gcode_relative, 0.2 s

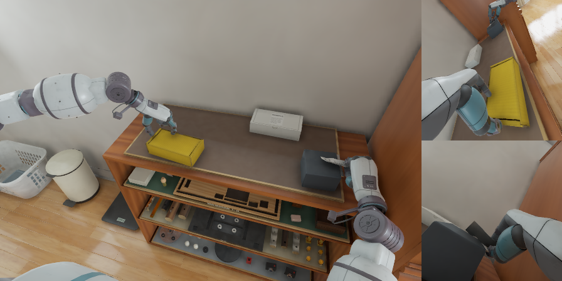R 772 -646 96, 82 5 -57, 57 4 82, 0, tips 22 47 153, 26 63 155, 9 56 79. L 773 56 86, 14 11 -98, -38 92 5, 43, tips 21 -15 153, 21 -102 154, 9 -54 93. Base. Camera 134 -401 715, 69 26 -68, 31 -95 -5

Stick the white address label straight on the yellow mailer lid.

T1 G91 G1 X0.0 Y1.3 Z20.5
T2 G91 G1 X-4.1 Y1.2 Z17.0 A0.2 B-0.4 C-0.7 S30.7
T2 M100 (thumb) 0.0 -7.0 0.0
T2 M100 (index) -0.8 5.1 -0.1
